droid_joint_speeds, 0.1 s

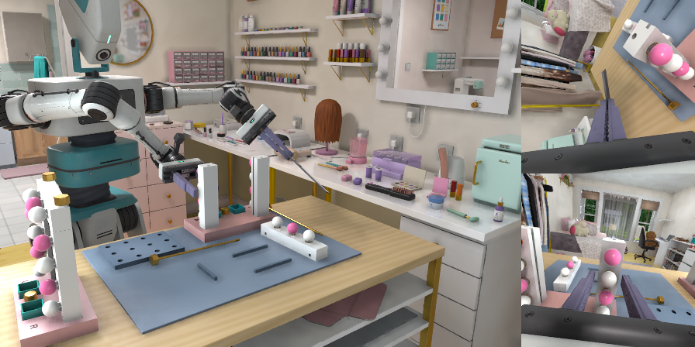R joints 101 -16 -128 94 -142 104 -43, 552 19 133, 95 -27 -17, -27 -96 0, 55. L joints 92 59 -89 112 43 -70 6, 627 304 193, 79 14 -60, -46 -51 -73, 3. Torso joints 364. Base. Camera 1408 -791 503, -61 75 -27, 78 63 1

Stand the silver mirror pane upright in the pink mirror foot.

[0.39, 0.04, 0.44, 0.40, 0.30, 0.31, -0.12, 0.57, 0.00, 0.00, 0.00, 0.00, 0.00, 0.00, 0.00, 1.00, 0.000, 0.000, 0.000, 0.00]
